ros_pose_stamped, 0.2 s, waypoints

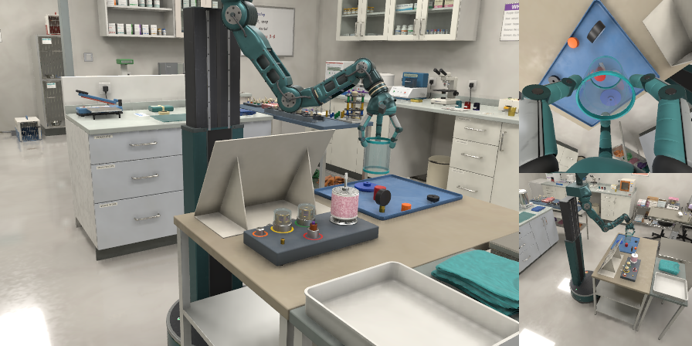R 516 265 214, 0 0 -100, -98 -21 0, 80, tips 0 -48 152, 42 24 152, -42 24 152. Base. Camera 1515 -916 508, -79 56 -26, 57 82 1
pose: {position: {x: 0.5162, y: 0.2649, z: 0.2143}, orientation: {x: -0.779, y: 0.627, z: 0.002, w: 0.002}}
gripper: {position: 0.0803}
thumb: {thumb_x: 0.0000, thumb_y: -0.0479, thumb_z: 0.1522}
index: {index_x: 0.0422, index_y: 0.0244, index_z: 0.1522}
middle: {middle_x: -0.0421, middle_y: 0.0243, middle_z: 0.1523}
base: {forward: 0.0000, left: 0.0000, turn_left: 0.000}

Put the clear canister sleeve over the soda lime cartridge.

pose: {position: {x: 0.5396, y: 0.2180, z: 0.2327}, orientation: {x: -0.751, y: 0.660, z: 0.002, w: 0.000}}
gripper: {position: 0.0652}
thumb: {thumb_x: 0.0000, thumb_y: -0.0402, thumb_z: 0.1513}
index: {index_x: 0.0330, index_y: 0.0193, index_z: 0.1511}
middle: {middle_x: -0.0319, middle_y: 0.0183, middle_z: 0.1508}
